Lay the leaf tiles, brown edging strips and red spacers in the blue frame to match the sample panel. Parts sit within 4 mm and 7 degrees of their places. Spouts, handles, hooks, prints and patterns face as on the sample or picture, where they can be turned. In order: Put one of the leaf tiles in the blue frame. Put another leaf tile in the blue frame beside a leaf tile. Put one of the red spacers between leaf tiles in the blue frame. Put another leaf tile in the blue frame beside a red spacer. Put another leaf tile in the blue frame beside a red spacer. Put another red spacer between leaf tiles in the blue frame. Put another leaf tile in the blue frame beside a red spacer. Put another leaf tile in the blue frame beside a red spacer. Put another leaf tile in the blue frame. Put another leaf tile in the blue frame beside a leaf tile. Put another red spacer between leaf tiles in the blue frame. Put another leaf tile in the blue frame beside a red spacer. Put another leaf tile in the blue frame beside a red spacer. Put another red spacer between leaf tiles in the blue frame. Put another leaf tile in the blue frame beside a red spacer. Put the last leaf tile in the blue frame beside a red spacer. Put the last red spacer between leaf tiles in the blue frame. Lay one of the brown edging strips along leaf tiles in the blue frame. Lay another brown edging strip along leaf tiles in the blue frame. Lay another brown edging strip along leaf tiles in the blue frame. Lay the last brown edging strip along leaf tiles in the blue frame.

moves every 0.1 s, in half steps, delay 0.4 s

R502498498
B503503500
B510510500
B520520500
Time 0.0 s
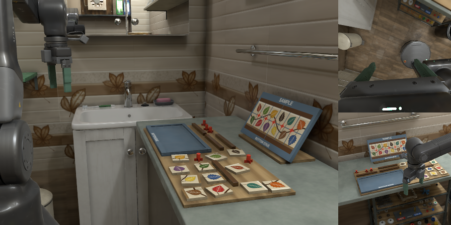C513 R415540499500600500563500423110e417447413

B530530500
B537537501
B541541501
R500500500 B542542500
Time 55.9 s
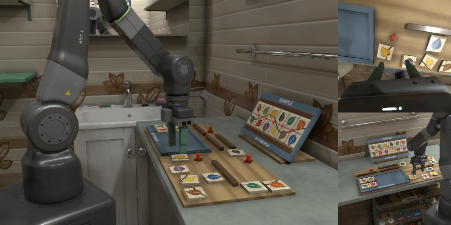C513 R507581467500600501535501406060e454448454

hold
hold
hold
hold
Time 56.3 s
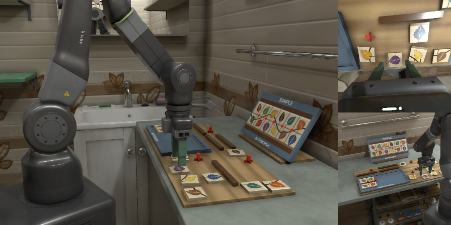C513 R507585459500600500522500402060e457449453

hold
R500500502
hold
R498500502
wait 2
R500512500
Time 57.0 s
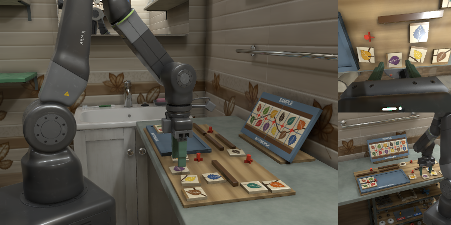C513 R508585459500600500522500402060e457449454

R500524500
R500526500
R498518498
R498510498
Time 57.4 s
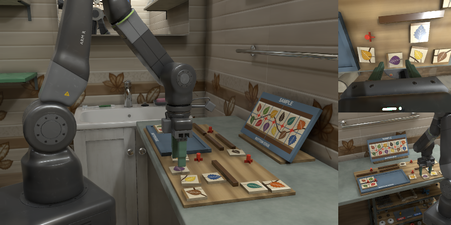C513 R508585459500600500522500402060e458449454

R498504500500500500489
hold
hold
hold
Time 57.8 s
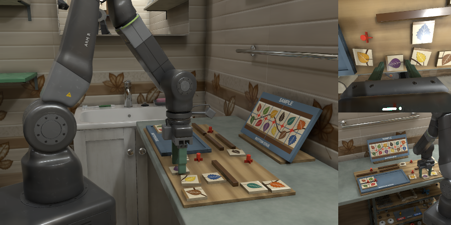C513 R508590459500600500522500402060e463451456

hold
R500500500500500500497
R500498500
R498490500500500500496
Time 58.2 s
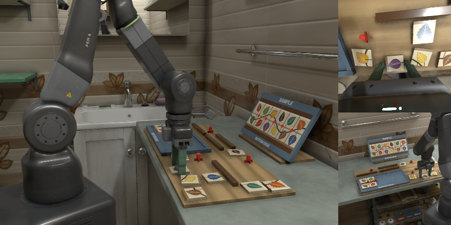C513 R507591459500600500522500402050e463451456

R498480500502500498509
R498466502
R497456508500496500500
R494456529498484502500
R492462553500470500500
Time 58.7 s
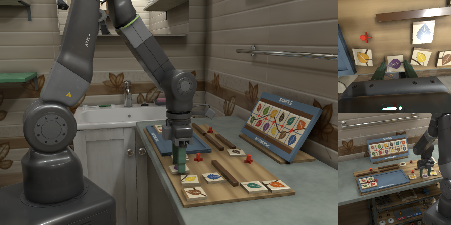C513 R508589459500600500522500402049e461450455

R490476581500454500500
R486488601500442502500
R485496612500438502500
R485500616502436500500
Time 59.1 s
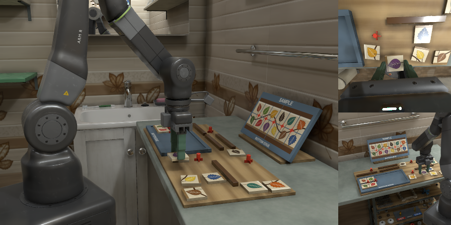C513 R507580466500600500534500406050e452448453

R483500616502434502500
R483500616502434502500
R485500616502434502500
R485502616502434502500
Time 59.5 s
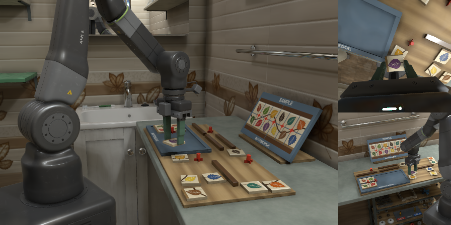C513 R504578489500600499572499431050e451449462

R485504614502436500500
R485508612502438500500
R487512595502446502500
R490514575502456502500
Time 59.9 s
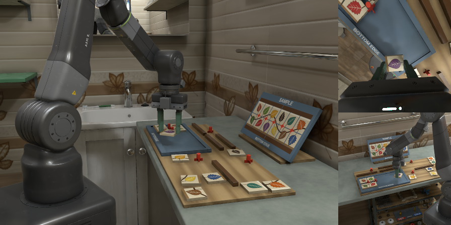C513 R500578515499600499597501475050e452453474

R493510545502472500500
R496508520502486500500
R498504506
R500500500
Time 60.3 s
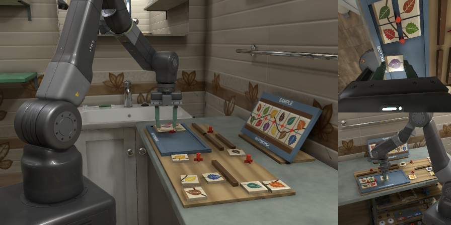C513 R497581536498600499599502516050e453458487

hold
hold
hold
hold
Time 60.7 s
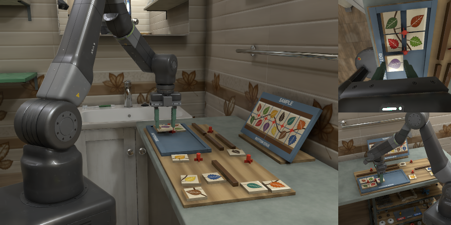C513 R497582539498600500598502522050e453459489

R500498496
R500496494
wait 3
R500512498
R500524498
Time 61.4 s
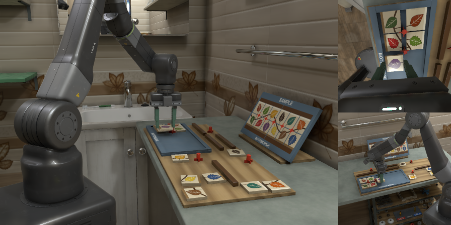C513 R497582539498600500598502522050e453459489

R500526500
R498520500
R498514500
R498508502
hold
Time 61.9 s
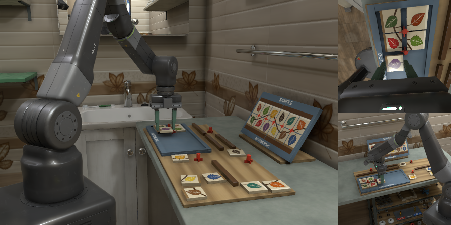C513 R497585539498600500598502522050e455461491

R498502500500498500510
R500500498500498500504
hold
hold
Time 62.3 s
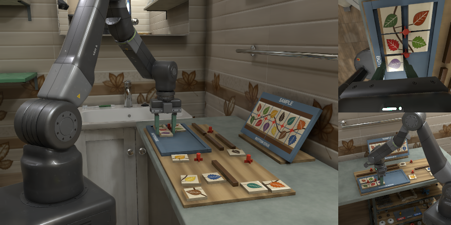C513 R497589539498600500598502522050e455462493

hold
hold
R498498498
hold
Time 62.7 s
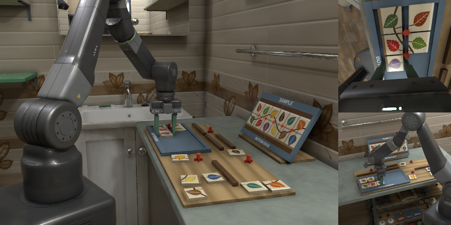C513 R497589540498600500597502522059e455462493

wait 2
R500492498
R500482498
R500472496
R501466490500494498500
R504466472500482498500
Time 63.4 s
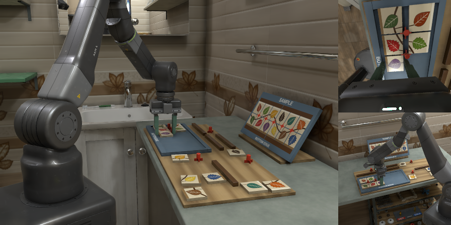C513 R497588540498600500597502522054e455462493

R508472451500468500500
R514480427500452500500
R519490410502438500500
R520496402502432500500
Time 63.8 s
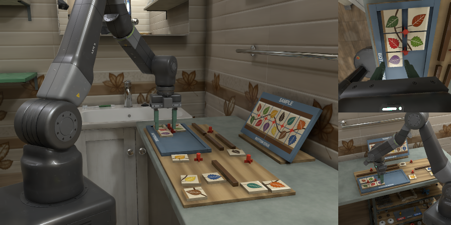C513 R497582537499600500596501529054e453459488

R520498398500430500500
R520498398500428498500
R520500398500428498500
R518504398500430498500
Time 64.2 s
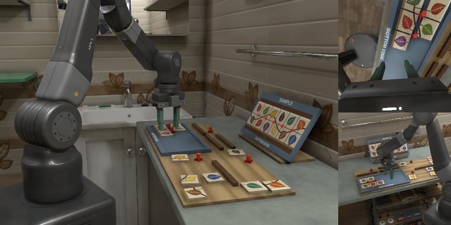C513 R501579519499600500575500566054e453454477

R519510402498432498500
R518518416498440498500
R513522435500452500500
R507520459500470500500
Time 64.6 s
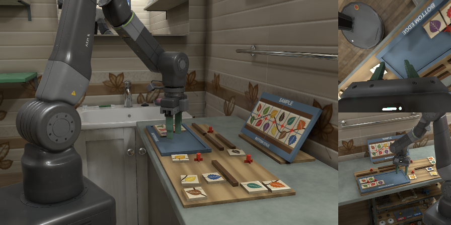C513 R506580496500600501530500595054e454451466

R502514480498486498500
R499508492498494498500
hold
hold
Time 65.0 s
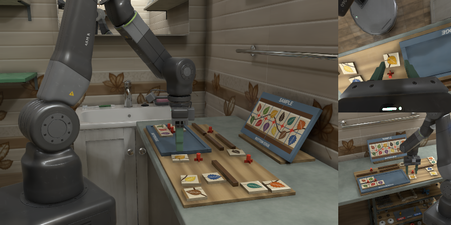C513 R509584482500600501494499600054e458451463

hold
hold
hold
hold
R500500502
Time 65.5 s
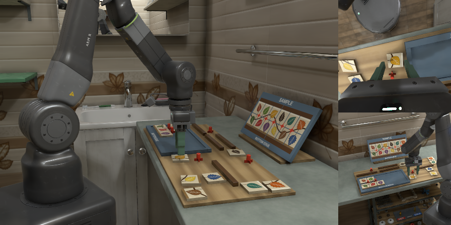C513 R509585481500600500492500600054e458451463

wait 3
R498512498
R498524498
R498524500
R500516500
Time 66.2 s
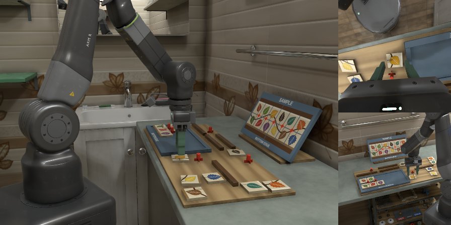C513 R509585481500600500492500600054e458451463

R500510498
R500504500500500500495
R498500500
hold
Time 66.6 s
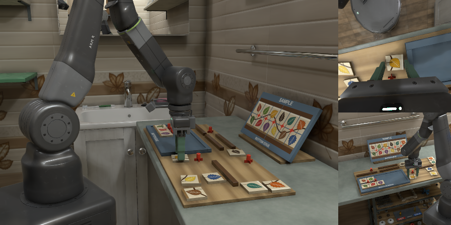C513 R509590481500600500492500600054e462453466

hold
hold
R500490500
R500478500
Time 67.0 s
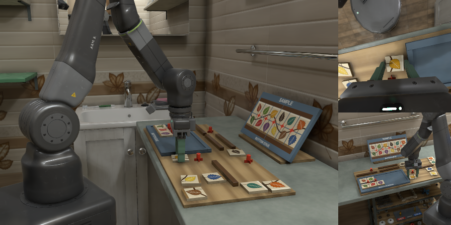C513 R509591481500600500492500600049e462453466

R498466502502502500500
R498458506500506500500
R500456526500518500500
R502462548500532500500
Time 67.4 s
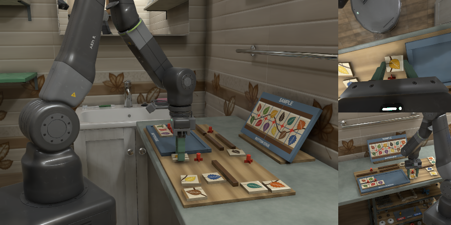C513 R509589481500600500492500600050e461452465

R504476572500550500500
R505488592500562500500
R506496602502568500500
R504498604502570500500
